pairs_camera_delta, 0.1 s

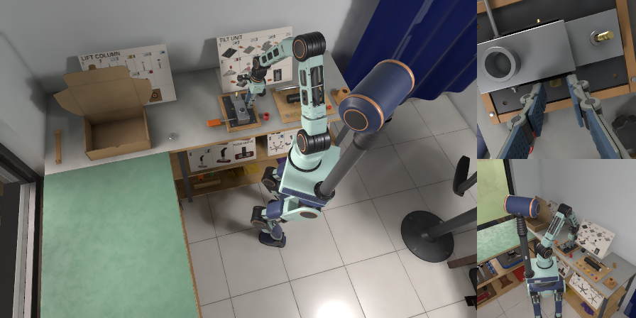R 55 -304 1671, -19 49 85, -26 -86 44, 31. Base. Camera 1392, 6 -47 -88

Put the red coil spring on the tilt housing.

position x=+12 y=-16 z=-39 rotation rx=-0.3 ry=+0.9 rz=+0.7 grip=+10
